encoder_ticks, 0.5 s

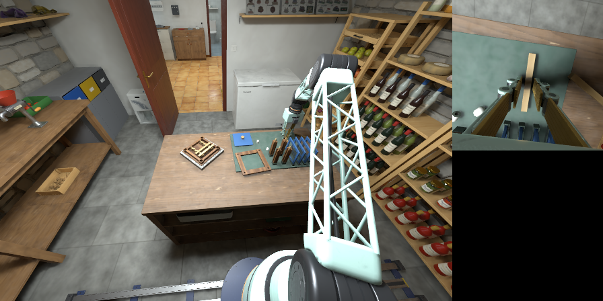R joints 21 69 63 0 48 -22, 963 -364 880, 0 0 -100, 1 -100 0, 30. Torso joints 278. Base. Head -5 47. Camera 59 204 1707, 68 -6 -73, -8 -100 0
2289,2831,2766,2044,2596,1802,30,278,0,0,2048,1996,2580

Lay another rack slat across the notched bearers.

2290,2830,2771,2046,2589,1800,0,278,0,0,2048,1995,2580
